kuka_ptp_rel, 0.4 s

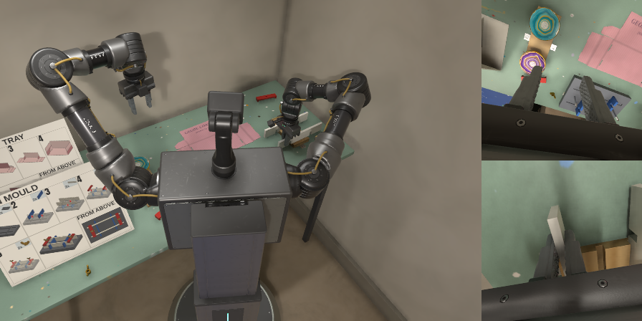R joints 109 38 -124 106 -64 9 -142, 513 -301 49, 0 1 -100, 89 46 0, 10. L joints 153 32 -127 114 -71 47 -162, 432 270 341, -1 0 -100, 59 -81 0, 50. Torso joints 705. Base. Camera -596 39 1197, 66 -9 -75, -9 -100 3

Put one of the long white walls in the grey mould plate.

R: PTP_REL {A1 5.29, A2 -4.54, A3 5.66, A4 7.54, A5 -3.67, A6 4.51, A7 12.08}
R: GRIP(0.3)
L: PTP_REL {A1 -0.15, A2 -0.10, A3 -0.15, A4 -0.32, A5 -0.02, A6 0.00, A7 -0.29}
